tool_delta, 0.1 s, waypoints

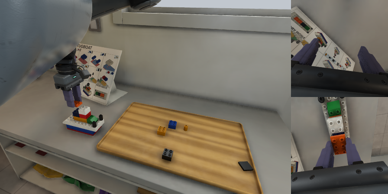R -275 325 552, 0 100 0, -31 0 -95, 31. L -392 242 752, 0 100 0, -99 0 -11, 94. Base. Camera 451, 1 47 88, 100 -2 0

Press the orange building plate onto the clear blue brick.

R500500512500500500487 B501500500
